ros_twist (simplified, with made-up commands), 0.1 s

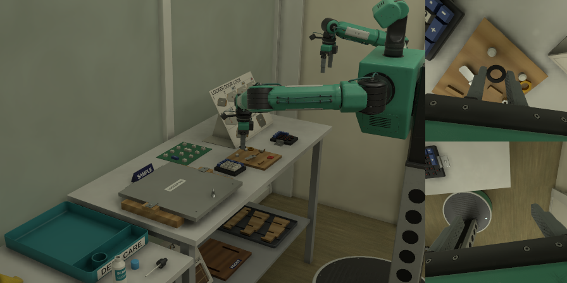R 434 -430 1187, 0 1 -100, 0 -100 -1, 110. L 643 106 925, 0 1 -100, 42 -91 0, 31. Base. Camera -286 2186 1887, 43 -82 -38, -89 -46 0

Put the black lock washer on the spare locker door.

right_twist: {linear: {x: 0.000, y: 0.000, z: 0.000}, angular: {x: 0.00, y: 0.00, z: 0.00}}
right_gripper: {position: 0.110}
left_twist: {linear: {x: -0.003, y: -0.006, z: 0.063}, angular: {x: 0.00, y: 0.00, z: 0.00}}
left_gripper: {position: 0.027}
cmd_vel: {linear: {x: 0.000, y: 0.000}, angular: {z: 0.00}}
